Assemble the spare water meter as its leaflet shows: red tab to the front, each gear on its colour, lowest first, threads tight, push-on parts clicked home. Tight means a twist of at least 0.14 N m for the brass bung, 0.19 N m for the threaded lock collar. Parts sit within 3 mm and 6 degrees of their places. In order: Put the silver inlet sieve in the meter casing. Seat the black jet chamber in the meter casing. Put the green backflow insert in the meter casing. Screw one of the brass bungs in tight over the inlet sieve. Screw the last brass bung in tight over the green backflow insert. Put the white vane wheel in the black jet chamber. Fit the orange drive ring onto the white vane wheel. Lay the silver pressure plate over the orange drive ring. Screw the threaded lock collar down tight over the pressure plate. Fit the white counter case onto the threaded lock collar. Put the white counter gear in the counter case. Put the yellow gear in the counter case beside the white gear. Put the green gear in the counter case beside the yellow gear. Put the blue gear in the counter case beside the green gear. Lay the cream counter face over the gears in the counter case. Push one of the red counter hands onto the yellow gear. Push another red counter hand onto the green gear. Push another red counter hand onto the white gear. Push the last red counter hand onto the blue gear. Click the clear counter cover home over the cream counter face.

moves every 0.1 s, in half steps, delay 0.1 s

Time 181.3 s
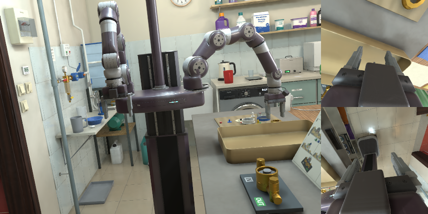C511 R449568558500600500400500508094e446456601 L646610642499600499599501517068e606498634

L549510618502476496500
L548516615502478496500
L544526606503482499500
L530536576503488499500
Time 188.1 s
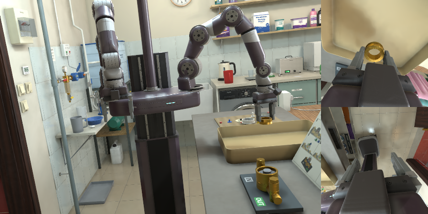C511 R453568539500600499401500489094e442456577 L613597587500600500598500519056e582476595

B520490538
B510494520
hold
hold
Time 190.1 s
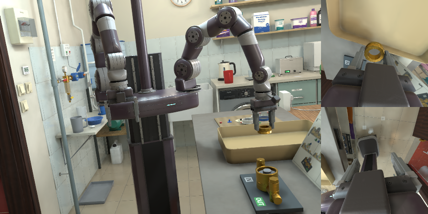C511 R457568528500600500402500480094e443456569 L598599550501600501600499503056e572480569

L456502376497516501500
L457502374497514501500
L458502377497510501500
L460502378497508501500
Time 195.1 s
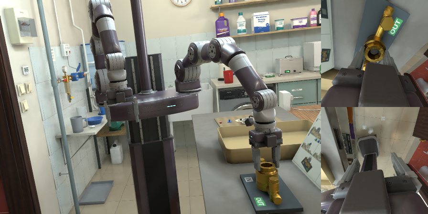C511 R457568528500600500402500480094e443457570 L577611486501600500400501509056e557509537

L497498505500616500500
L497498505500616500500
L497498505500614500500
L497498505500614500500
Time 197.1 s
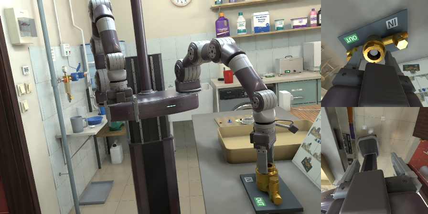C511 R457568528500600500402500480094e443457570 L577611487500600500541500591067e557509537

L499496502500386500500
L499498502500384500500
L500498500500384500500
L500498500500384500500
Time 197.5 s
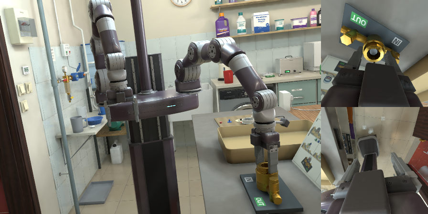C511 R457568528500600500402500480094e443457570 L577611487500600500457500590067e557509537

L499498502500384500500
L499498502500384500500
L499498502500386500500
L499498502500386500500
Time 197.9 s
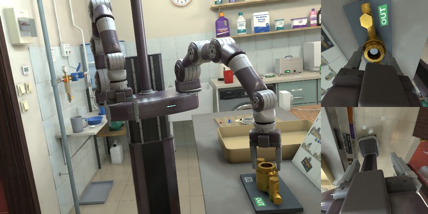C511 R457568528500600500402500480094e443457570 L577611487500600500403500525067e557509537

L499498502500384500500
L499498502500384500500
L498498504500386500500
L498498504499386502500
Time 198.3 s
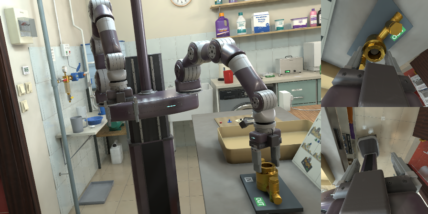C511 R457568528500600500402500480094e443457570 L577611487501600500419501441067e557509537

L499496502499386502500
L499496502500384500500
L499498502500384500500
L499498502500386500500
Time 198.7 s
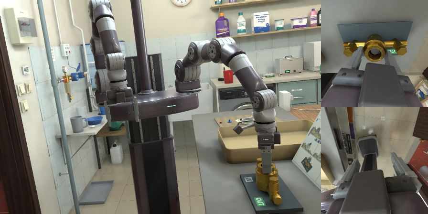C511 R457568528500600500402500480094e443457570 L577611487500600500493500400067e557509538

L499498502500386500500
L499498502500384500500
L499498502500384500500
L499498502500386500500
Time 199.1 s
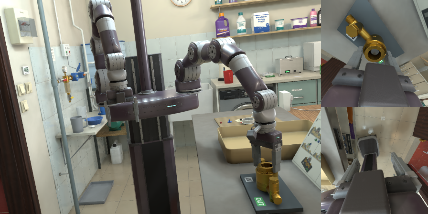C511 R457568528500600500402500480094e443457570 L577611487500600500572500430067e557510538

L498498504500394500500
L498498504500434500500
L499498502500476500477
hold
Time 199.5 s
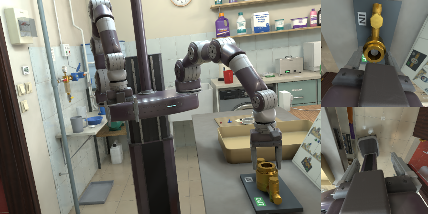C511 R457568528500600500402500480094e443457570 L577611487500600500599500485061e557510538

hold
hold
L499498502498508499500
L499498502498548499500
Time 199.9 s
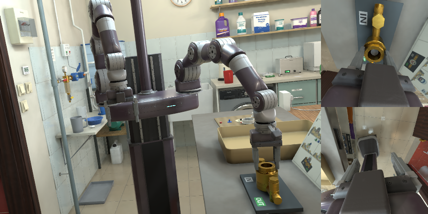C511 R457568528500600500402500480094e443457570 L577611487500600500599500483056e557509538

L497498501498592499500
L497498501498612499500
L497498501498616499500
L496498503498614499500
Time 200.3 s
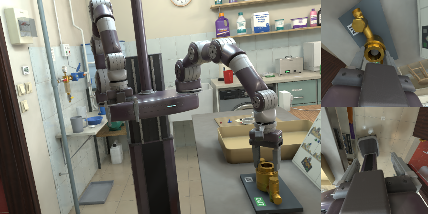C511 R457568528500600500402500480094e443457570 L577611487500600501559500419056e557510538

L496498503498614499500
L496498503498616499500
L495498504498616499500
L495498504497616501500
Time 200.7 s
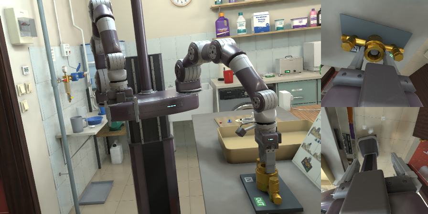C511 R457568528500600500402500480094e443457571 L577611486500600501476501403056e557510537

L495498504499614502500
L495498506499614502500
L496498507499616502500
L496498507499616502500
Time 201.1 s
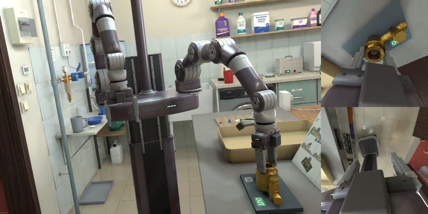C511 R457568528500600500402500480094e442457571 L577611486501600500410501456056e557510537

L496498507499614502500
L498498508499614502500
L498498508500616500500
L498498508500616500500
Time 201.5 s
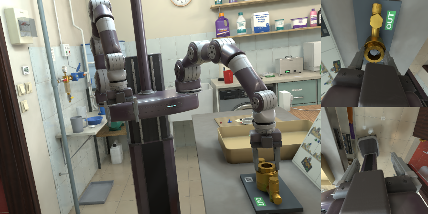C511 R457568528500600500402500480094e442457571 L577612486501600500409501540056e557510538

L501498507500616500500
L501498507500614500500
L501498507500614500500
L502498505500616500500
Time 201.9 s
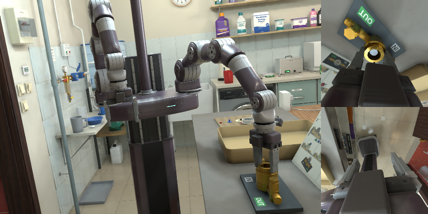C511 R457568528500600500402500480094e442457571 L577612486500600500472500596056e557510538

L502498505500616500500
L502498505500614500500
L503498504500606500500
L503498504500566500500
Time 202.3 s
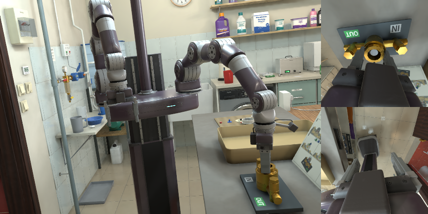C511 R457568528500600500402500480094e443457570 L577612487500600500554500584056e557510538

L503498504500524500500
hold
hold
L501498503500498500511
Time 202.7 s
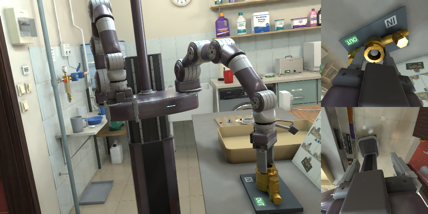C511 R457568528500600500402500480094e443457570 L577612487500600500563500578056e557510538

hold
hold
hold
L499496502498492499500
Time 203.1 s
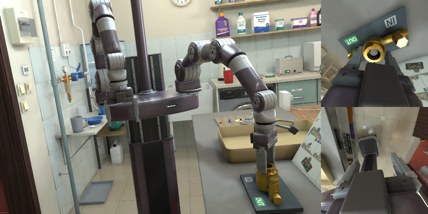C511 R457568528500600500402500480094e443457570 L577612487500600500562500578067e557510538

L499496502500452500500
L499498502500408500500
L499498502501388498500
L499498502500386500500
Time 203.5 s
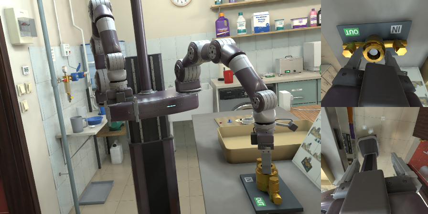C511 R457568528500600500402500480094e443457570 L577612487500600500510500600067e557510538

L499498502500384500500
L499498502500384500500
L499498502500386500500
L499498502500384500500
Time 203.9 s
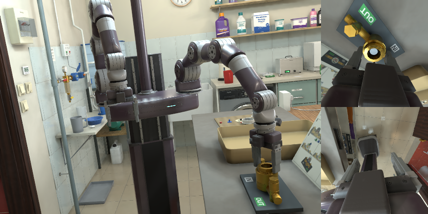C511 R457568528500600500402500480094e443457570 L577612487500600500430501572067e557510538

L499496502500384500500
L497496501500386500500
L499498502500386500500
L499498502499384502500
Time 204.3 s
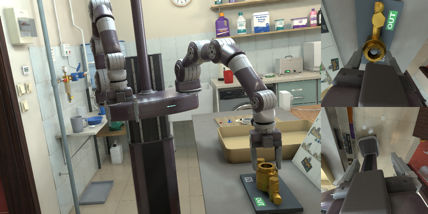C511 R457568528500600500402500480094e443457570 L577612487501600500400501493067e557510538

L499498502499384502500
L499498502500386500500
L499498502500386500500
L499498502500384500500
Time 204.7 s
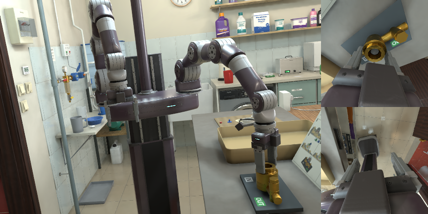C511 R457568528500600500402500480094e443457570 L577612487500600500442500419067e557510538

L498498504500384500500
L498498504500386500500
L499498502499386502500
L499498502500384500500
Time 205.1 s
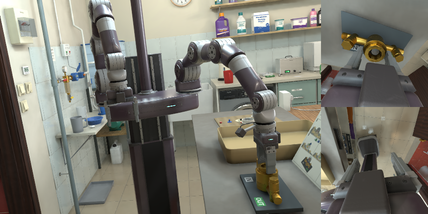C511 R457568528500600500402500480094e443457570 L577612487500600500525500403067e557510538

L499498502500384500500
L497498501500386500500
L499498502500386500500
L499496502500394500500
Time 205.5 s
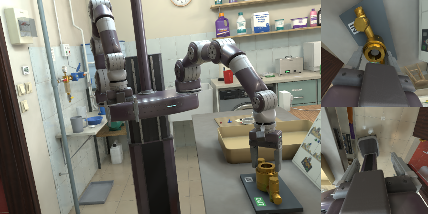C511 R457568528500600500402500480094e443457570 L577612487500600500590500457067e557510538

L499496502498432499500
L499498502498476499477
hold
hold
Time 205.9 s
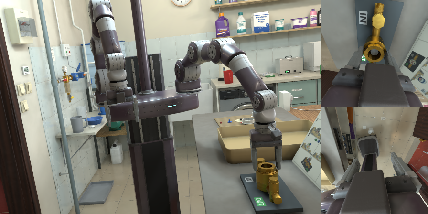C511 R457568528500600500402500480094e443457570 L577611487500600499599500486056e557510538

hold
L499498502500508500500
L499498502500548500500
L499498502501592498500
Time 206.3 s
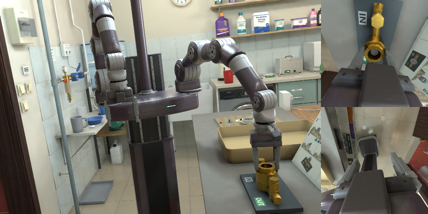C511 R457568528500600500402500480094e443457570 L577612487500600500596500471056e557510538

L499498502501612498500
L497498501500616500500
L496498503500616500500
L496498503498616499500
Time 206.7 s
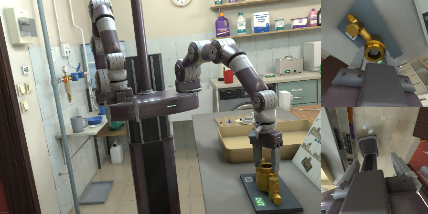C511 R457568528500600500402500480094e443457570 L577612487500600500540500408056e557510538

L496498503498616499500
L495498504498616499500
Re501502498 L495498504498614499500e500494496
L495498504498614499500
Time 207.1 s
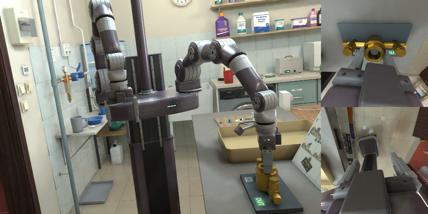C511 R457568528500600500402500480094e442457571 L577612486500600501456501410056e557510537

L497498505500616500500
L497498505499616502500
L496498507499614502500
L496498507500614500500
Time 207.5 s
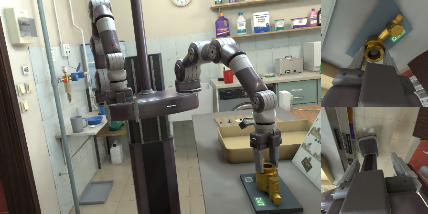C511 R457568528500600500402500480094e442457571 L577612486501600500403501477056e557509537

L498498508500614500500
L499498506500616500500
L499498506500616500500
L499498506500614500500
